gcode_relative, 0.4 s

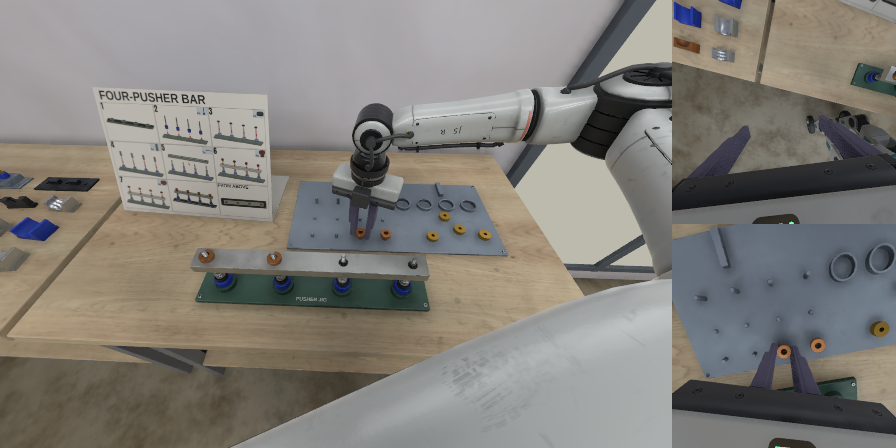R 459 -206 27, 0 0 -100, -67 -74 0, 25. L 392 442 257, 0 0 -100, 0 -100 0, 128. Base. Head -20 50. Camera 142 -26 480, 60 -22 -77, -34 -94 0

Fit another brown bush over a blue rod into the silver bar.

T1 G91 G1 X0.0 Y0.0 Z19.9 A0.0 B0.0 C0.0 S0.0
